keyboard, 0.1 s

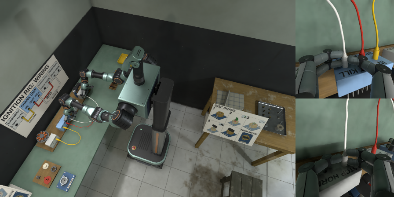R -597 1385 867, -15 87 -48, -18 -50 -85, 8, tips 0 -14 129, 12 11 130, -12 12 130. L -675 1386 634, -9 95 -30, -40 -31 -86, 8, tips 0 14 129, 12 -11 130, -12 -12 130. Base. Camera 1433, -1 85 52, 100 1 0

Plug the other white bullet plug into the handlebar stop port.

R> z16 thumb 0 -1 0 index 0 2 0 middle 0 1 0 L> z16 thumb 0 1 1 index 0 -2 1 middle 0 -1 1
